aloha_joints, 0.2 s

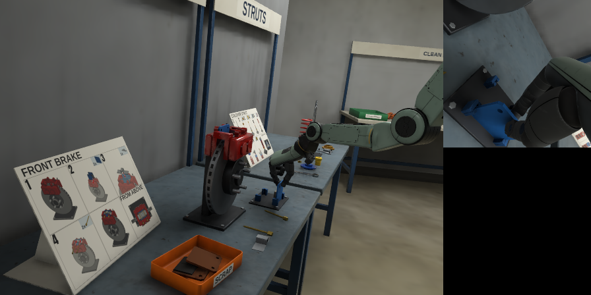R joints 10 21 61 10 -42 -47, 717 -98 807, 13 -32 -94, 91 42 -1, 0, tips 20 46 148, 23 65 150, 8 52 85, -13 49 76. Torso joints 769. Base. Camera -88 1060 1241, 69 -69 -22, -69 -71 9
[0.182, 0.360, 1.066, 0.175, -0.728, -0.821, 0.00, 0.020, 0.046, 0.148, 0.023, 0.065, 0.150, 0.008, 0.052, 0.085, -0.013, 0.049, 0.076, 0.769, 0.000, 0.000, 0.000]

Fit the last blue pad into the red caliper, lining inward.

[0.182, 0.359, 1.075, 0.174, -0.736, -0.821, 0.00, 0.021, 0.058, 0.144, 0.024, 0.050, 0.145, 0.008, 0.052, 0.081, -0.013, 0.049, 0.073, 0.769, 0.000, 0.000, 0.000]
